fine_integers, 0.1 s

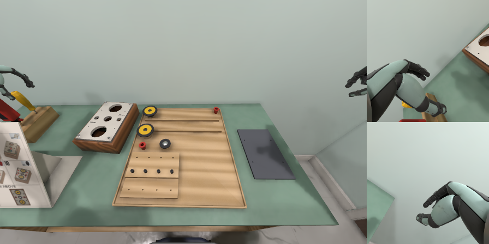R 519 -482 312, 34 -6 -94, 92 -19 34, 9, tips 13 24 104, 13 55 106, 5 37 62. L 604 575 260, 0 1 -100, -100 -1 0, 66, tips 13 0 104, 18 -78 106, 3 -79 105. Base. Head 0 33. Camera 204 -10 515, 68 1 -73, 0 -100 -1
51944,-48169,31154,22135,18139,3315,908,1263,2407,10426,1303,5459,10589,532,3692,6212,60364,57539,25953,-22301,22014,59,6589,1279,-24,10398,1766,-7846,10562,340,-7898,10545,0,0,0,5,5799

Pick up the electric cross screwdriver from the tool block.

51967,-47443,31484,22098,18127,3266,936,1218,2340,10457,1290,5483,10589,530,3686,6216,60364,58203,25516,-22334,22036,6,6613,1273,-21,10393,1762,-7868,10559,341,-7928,10548,-67,3836,0,-2,5797
